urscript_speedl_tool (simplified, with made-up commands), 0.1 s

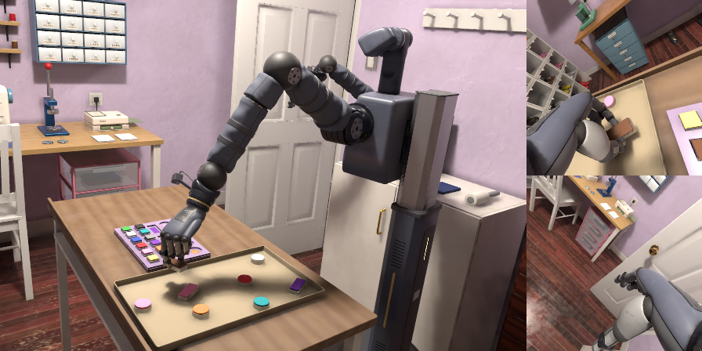R 186 303 1963, 0 100 0, -74 0 68, 96, tips 15 -12 123, 21 106 124, 4 106 125, -13 107 122, -28 104 102. L -169 545 985, 0 100 0, 57 0 82, 12, tips 15 -28 124, 15 -64 125, 7 -45 63, -10 -42 56, -22 -42 51. Camera 616, 2 30 95, 100 -8 0

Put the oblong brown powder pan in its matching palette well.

right: speedl(in_tool([0.000, 0.000, 0.000, 0.00, 0.00, 0.00]), a=5)
right: rq_move(0)
right: set_thumb([0.000, 0.000, 0.000])
right: set_index([0.000, 0.000, 0.000])
right: set_middle([0.000, 0.000, 0.000])
right: set_ring([0.000, 0.000, 0.000])
right: set_little([0.000, 0.000, 0.000])
left: speedl(in_tool([0.162, 0.150, 0.004, 0.00, 0.01, 0.48]), a=5)
left: rq_move(255)
left: set_thumb([0.000, 0.000, 0.000])
left: set_index([0.000, 0.000, 0.000])
left: set_middle([0.000, 0.000, 0.000])
left: set_ring([0.000, 0.000, 0.000])
left: set_little([0.000, 0.000, 0.000])
